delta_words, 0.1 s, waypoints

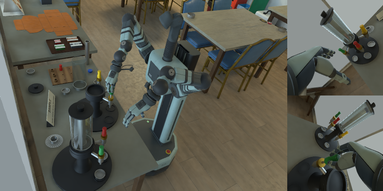R -45 917 1040, 0 100 -1, -36 -1 -93, 13, tips 12 26 104, 20 50 105, 5 53 105, -8 37 47. L 81 800 723, 0 100 1, 85 0 53, 81, tips 13 10 103, 18 -89 104, 3 -89 105, -11 -90 102. Base. Camera 1939, 10 66 74, 99 -16 0

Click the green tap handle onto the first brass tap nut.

R down 8 tipleft 1 close 13t501511496i499495498m500493497r500500500 L away 1 tipaway 0 B500500500
